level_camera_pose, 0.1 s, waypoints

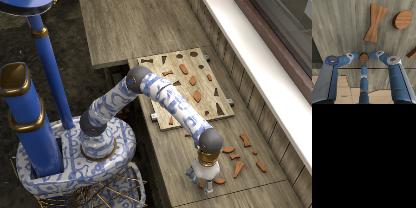R 163 1115 616, 0 100 1, 96 0 -26, 35, tips 0 -26 146, 22 13 147, -22 13 147. Base. Camera 1943, 0 75 66, 100 0 0
R541779404500600501596500474035t500500500i500500500m500500500 B500500500

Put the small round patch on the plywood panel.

R541781404500600501596500474035i499500499
